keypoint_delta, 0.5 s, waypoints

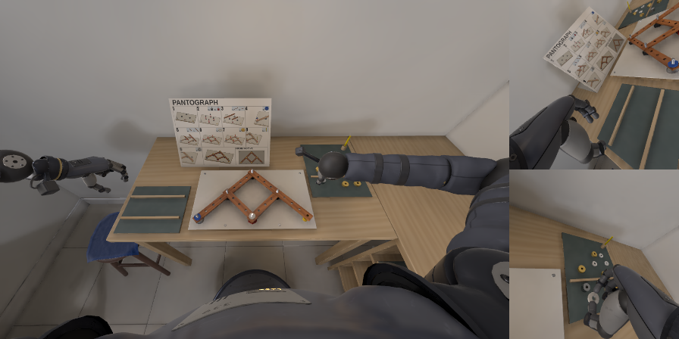R 259 543 370, 1 100 0, 61 -1 79, 8, tips 18 30 107, 18 62 108, 6 44 67, -10 42 59, -21 40 54. L -474 489 311, 0 100 0, -56 0 -83, 41, tips 15 -19 124, 24 -75 125, 6 -75 125, -10 -40 65, -21 -39 59. Base. Head -9 53. Camera 640, 0 80 61, 100 0 0

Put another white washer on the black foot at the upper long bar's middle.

R384500477504499501491499498t499501499i500497498m500500500r500500500l501500500 L500500500498500496503500504t500500500i500500500m500500500r500500500l500499499 B500500500
